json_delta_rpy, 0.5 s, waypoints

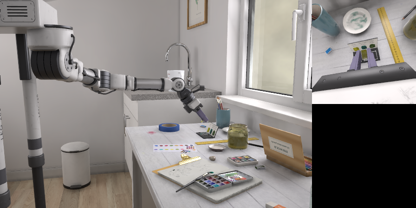R 838 437 87, 63 8 -77, 12 -99 0, 18. Base. Camera 482 -921 367, 9 99 -15, 100 -9 -1

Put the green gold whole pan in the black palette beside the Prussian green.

{"arm": {"position": {"x": -5.7, "y": 37.6, "z": -45.7}, "rotation": {"roll": 0.1, "pitch": 0.0, "yaw": -0.7}, "grip": 0.11}, "base": {"forward": -0.4, "left": 0.2, "turn_left": 0.0}}
